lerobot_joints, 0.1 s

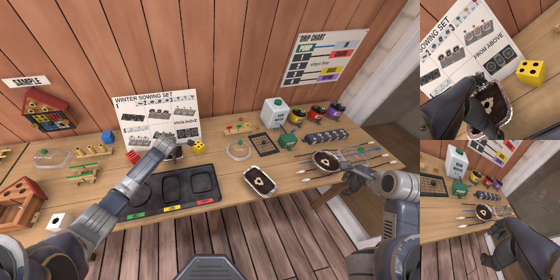R joints 107 34 -71 114 28 -84 15, 362 -478 1015, 0 0 -100, 82 -57 0, 45, tips 15 20 124, 21 81 125, 4 80 125, -13 80 121, -28 112 97. L joints 31 38 -63 71 5 -60 47, 611 182 883, 5 2 -100, -98 -21 -5, 96, tips 12 11 122, 23 -116 117, 3 -115 119, -14 -115 115, -29 -120 89. Torso joints 690. Base. Head 0 49. Camera 112 -1 1549, 66 0 -75, 0 -100 0
{"right_j1.pos": 106.8, "right_j2.pos": 34.4, "right_j3.pos": -71.5, "right_j4.pos": 114.1, "right_j5.pos": 27.8, "right_j6.pos": -84.4, "right_j7.pos": 14.8, "right_grip.pos": 47, "right_thumb_x.pos": 15.5, "right_thumb_y.pos": 20.1, "right_thumb_z.pos": 123.8, "right_index_x.pos": 20.9, "right_index_y.pos": 80.7, "right_index_z.pos": 125.3, "right_middle_x.pos": 4.2, "right_middle_y.pos": 80.2, "right_middle_z.pos": 125.3, "right_ring_x.pos": -12.7, "right_ring_y.pos": 80.4, "right_ring_z.pos": 121.3, "right_little_x.pos": -28.3, "right_little_y.pos": 112.2, "right_little_z.pos": 96.7, "left_j1.pos": 30.9, "left_j2.pos": 37.5, "left_j3.pos": -63.4, "left_j4.pos": 71.2, "left_j5.pos": 5.0, "left_j6.pos": -60.3, "left_j7.pos": 46.5, "left_grip.pos": 100, "left_thumb_x.pos": 11.8, "left_thumb_y.pos": 10.6, "left_thumb_z.pos": 122.3, "left_index_x.pos": 23.0, "left_index_y.pos": -116.3, "left_index_z.pos": 117.4, "left_middle_x.pos": 3.1, "left_middle_y.pos": -115.0, "left_middle_z.pos": 118.6, "left_ring_x.pos": -13.9, "left_ring_y.pos": -115.2, "left_ring_z.pos": 115.4, "left_little_x.pos": -29.4, "left_little_y.pos": -120.2, "left_little_z.pos": 88.9, "t1.pos": 690.1, "forward.pos": 0.0, "left.pos": 0.0, "turn_left.pos": 0.0, "pan.pos": -0.1, "tilt.pos": 48.7}

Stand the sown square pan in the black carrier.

{"right_j1.pos": 106.8, "right_j2.pos": 34.4, "right_j3.pos": -71.5, "right_j4.pos": 114.1, "right_j5.pos": 27.8, "right_j6.pos": -84.4, "right_j7.pos": 14.8, "right_grip.pos": 47, "right_thumb_x.pos": 15.5, "right_thumb_y.pos": 20.0, "right_thumb_z.pos": 123.8, "right_index_x.pos": 21.1, "right_index_y.pos": 81.4, "right_index_z.pos": 125.6, "right_middle_x.pos": 4.2, "right_middle_y.pos": 80.1, "right_middle_z.pos": 125.3, "right_ring_x.pos": -12.8, "right_ring_y.pos": 80.4, "right_ring_z.pos": 121.2, "right_little_x.pos": -28.5, "right_little_y.pos": 112.1, "right_little_z.pos": 96.5, "left_j1.pos": 30.9, "left_j2.pos": 37.9, "left_j3.pos": -63.1, "left_j4.pos": 72.4, "left_j5.pos": 5.3, "left_j6.pos": -61.6, "left_j7.pos": 46.2, "left_grip.pos": 100, "left_thumb_x.pos": 9.7, "left_thumb_y.pos": -1.1, "left_thumb_z.pos": 125.0, "left_index_x.pos": 23.6, "left_index_y.pos": -113.5, "left_index_z.pos": 118.7, "left_middle_x.pos": 3.4, "left_middle_y.pos": -111.0, "left_middle_z.pos": 119.6, "left_ring_x.pos": -13.6, "left_ring_y.pos": -108.9, "left_ring_z.pos": 117.8, "left_little_x.pos": -29.4, "left_little_y.pos": -120.8, "left_little_z.pos": 89.4, "t1.pos": 690.2, "forward.pos": -0.2, "left.pos": 0.1, "turn_left.pos": 0.0, "pan.pos": -0.1, "tilt.pos": 48.6}
